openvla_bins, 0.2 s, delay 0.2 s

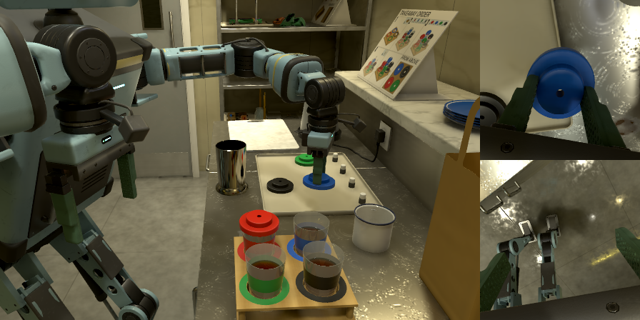R -190 69 509, 1 92 40, -32 38 -87, 110. L 198 37 914, 3 92 39, -36 37 -85, 45. Base. Camera 517, -1 -92 -40

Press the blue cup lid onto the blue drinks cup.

128 128 128 128 128 128 255 116 130 93 129 130 129 97 128 128 128
